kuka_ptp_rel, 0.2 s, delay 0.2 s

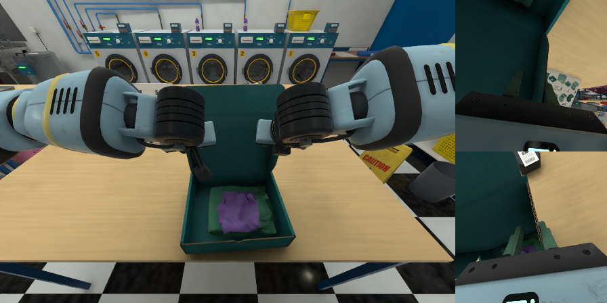R joints 143 32 -108 121 -111 80 100, 524 -131 245, 64 -9 -77, -15 -99 -1, 34. L joints 127 27 -90 118 -118 99 101, 517 97 243, 63 15 -76, -22 97 0, 34. Torso joints 421. Base. Head 0 42. Camera 189 -1 516, 74 0 -67, 0 -100 0

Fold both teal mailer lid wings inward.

R: PTP_REL {A1 -0.30, A2 0.07, A3 0.18, A4 -0.12, A5 -0.29, A6 -1.07, A7 -1.70}
R: GRIP(31.4)
L: PTP_REL {A1 -0.09, A2 0.08, A3 0.13, A4 -0.07, A5 -0.18, A6 -1.07, A7 -1.70}
L: GRIP(30.9)
